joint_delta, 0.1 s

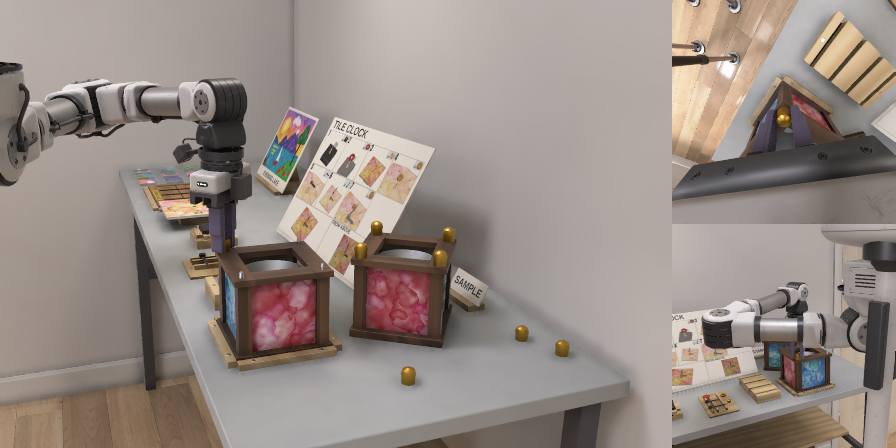R joints -47 90 81 136 83 96 156, 549 -117 148, -1 1 -100, 91 42 -1, 20. Torso joints 622. Base. Camera -59 -1013 504, 66 69 -29, 73 -69 1

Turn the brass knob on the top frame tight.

R500486493502509511614515 B500500500
